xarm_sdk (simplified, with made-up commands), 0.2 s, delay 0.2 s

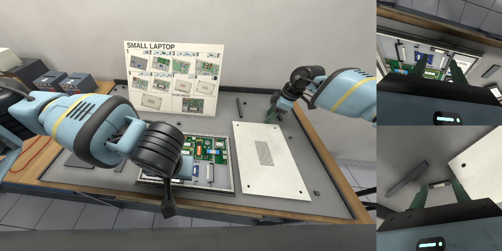R 628 -386 30, 7 13 -99, -87 50 1, 60. L 344 39 76, 15 -2 -99, 12 99 -1, 54. Base. Head -1 50. Camera 203 -1 473, 64 -1 -77, -2 -100 0
right.set_servo_cartesian([627.9, -386.5, 30.2, 179.6, 8.3, -120.2])
right.set_gripper_position(462)
left.set_servo_cartesian([343.8, 39.2, 75.6, -179.6, 8.5, 173.1])
left.set_gripper_position(418)
base.move(0.0, 0.0, 0.0)
head.move(-0.9, 50.0)

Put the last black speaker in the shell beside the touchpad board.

right.set_servo_cartesian([627.9, -386.4, 30.3, 179.6, 8.3, -120.7])
right.set_gripper_position(344)
left.set_servo_cartesian([343.8, 39.2, 75.4, -179.7, 8.5, 173.2])
head.move(-1.0, 50.0)
